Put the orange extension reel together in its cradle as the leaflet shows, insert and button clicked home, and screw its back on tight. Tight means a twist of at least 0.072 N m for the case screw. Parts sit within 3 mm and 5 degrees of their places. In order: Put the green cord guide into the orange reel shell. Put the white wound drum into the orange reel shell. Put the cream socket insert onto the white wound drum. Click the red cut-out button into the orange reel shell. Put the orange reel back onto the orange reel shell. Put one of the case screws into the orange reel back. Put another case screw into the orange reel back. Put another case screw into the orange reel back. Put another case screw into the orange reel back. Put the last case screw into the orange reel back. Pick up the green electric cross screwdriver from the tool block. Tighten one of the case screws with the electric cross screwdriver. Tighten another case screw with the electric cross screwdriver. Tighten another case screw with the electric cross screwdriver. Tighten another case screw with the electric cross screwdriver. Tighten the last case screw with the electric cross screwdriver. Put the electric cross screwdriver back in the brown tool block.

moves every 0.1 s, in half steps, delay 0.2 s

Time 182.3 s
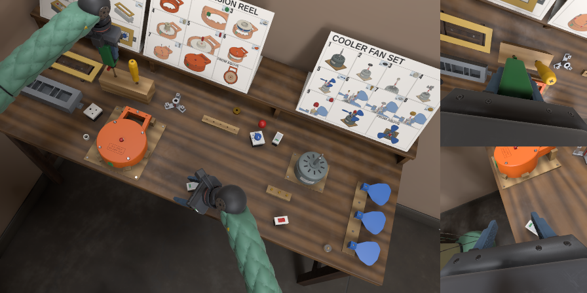C565 R495778341437569536550501586072e570765203 L428749450500600500595500469042e349714352

L509442454500522500500
L510466435500532500500e473488498
L510482423500538500500e464490495
L511494421500540500500e465490495
L516498425498540499500e468480499
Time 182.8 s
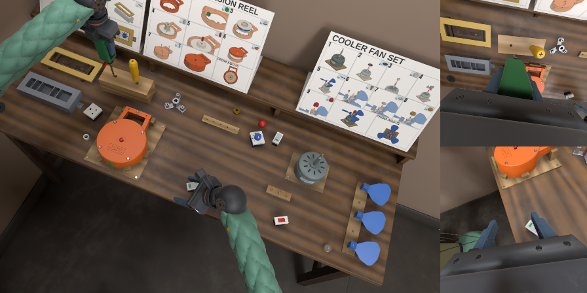C565 R495778341437569536550501586072e570765203 L429737439500600501587501450042e341709351

L520498435498542499500e482480502
L523496445498540499500
L528496455500540500500
L533496463500542500500
L536494477500540500500
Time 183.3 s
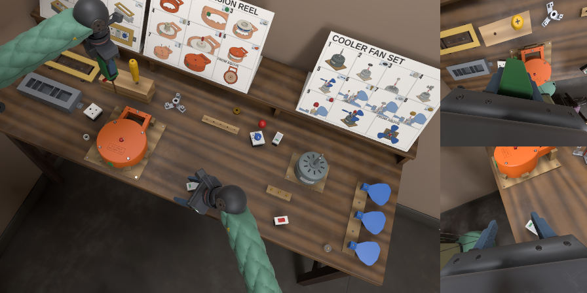C565 R495778341437569536550501586072e570765203 L434737423500600500563500423042e333706350

L540494485500540500500
L540496490500540500500
L543500489500540500500
L541520482500532500500
L538538474500522500500
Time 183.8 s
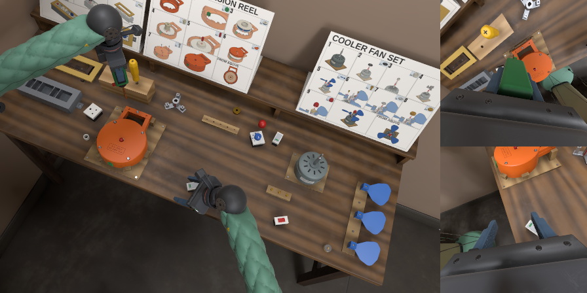C565 R495778341437569536550501586072e570765203 L444738420500600500532500405042e339705353

L525540473500512500500
L515528478
L505512487
hold
L501494496
